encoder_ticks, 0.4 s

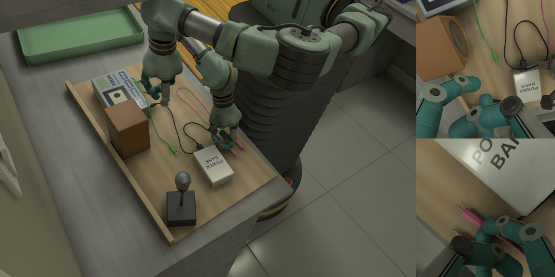R joints 86 -3 -115 101 -120 51 3, 358 172 804, -2 39 -92, 7 -92 -39, 12, tips 0 29 102, 7 1 142, -6 1 142. L joints 103 19 -98 89 -112 104 -132, 527 64 997, 2 0 -100, -98 -21 -2, 23, tips 0 -28 102, 14 -8 147, -13 -7 147. Torso joints 351. Base. Camera 786 586 1578, -39 -48 -79, -84 53 10
3030,2015,738,3197,681,2633,2085,12,0,29,102,7,1,142,-6,1,142,3216,2269,929,3063,774,3226,549,23,0,-28,102,14,-8,147,-13,-7,147,351,0,0,2048

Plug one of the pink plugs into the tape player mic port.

3056,2032,752,3229,684,2657,2118,10,0,29,102,-4,0,135,6,0,135,3216,2269,929,3063,774,3226,549,23,0,-28,102,14,-7,147,-13,-7,147,351,0,0,2048
